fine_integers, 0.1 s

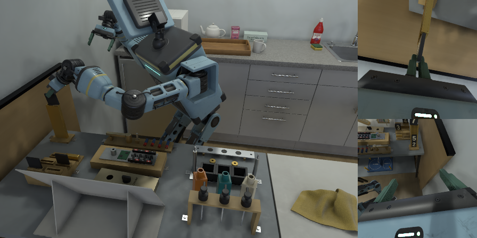R 317 -383 344, 62 45 -64, 73 -64 24, 110. L 665 -77 259, 53 -50 -68, 68 73 -1, 7. Base. Camera 744 1135 816, -46 -70 -55, -84 54 1
31680,-38315,34406,-24279,-12597,-12559,11000,66516,-7686,25926,8630,21912,-3826,715,0,0,0

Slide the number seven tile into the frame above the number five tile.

31667,-38318,34412,-24277,-12594,-12562,11000,66876,-7672,25826,8629,21911,-3814,14,2,8,0
